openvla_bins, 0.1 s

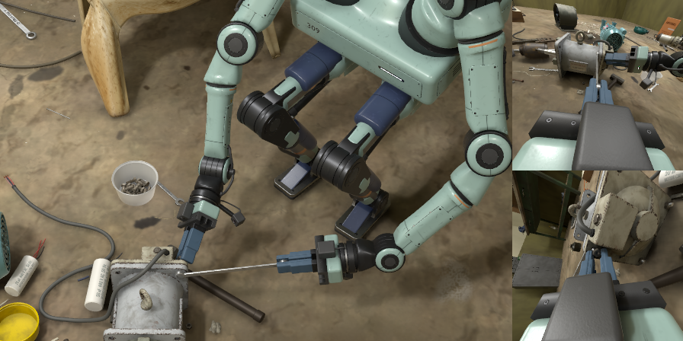R -154 190 1861, -27 87 -42, -51 24 82, 15. L 57 199 1813, -99 11 8, -3 -76 65, 7. Camera 1671, 5 -66 -75

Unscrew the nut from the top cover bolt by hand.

128 128 128 128 128 128 0 127 124 123 128 134 123 0
